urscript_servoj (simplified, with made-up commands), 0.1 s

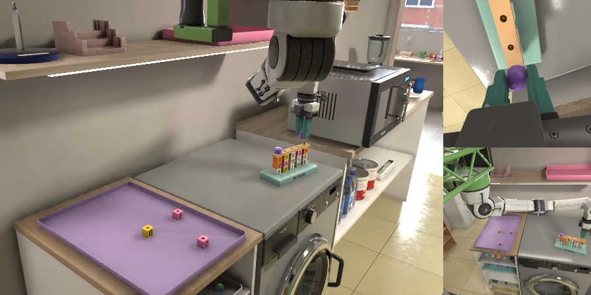R joints 39 65 58 46 -51 -93 -157, 622 -569 158, 0 0 -100, 99 -15 0, 25. Torso joints 580. Base. Camera -82 704 624, 62 -70 -35, -75 -67 3
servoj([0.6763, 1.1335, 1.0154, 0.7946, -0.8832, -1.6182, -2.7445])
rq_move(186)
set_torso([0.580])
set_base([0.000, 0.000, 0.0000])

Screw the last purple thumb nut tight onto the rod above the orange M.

servoj([0.6817, 1.1322, 1.0165, 0.7900, -0.8786, -1.6090, -2.7445])
rq_move(213)
set_base([0.000, 0.000, -0.0001])
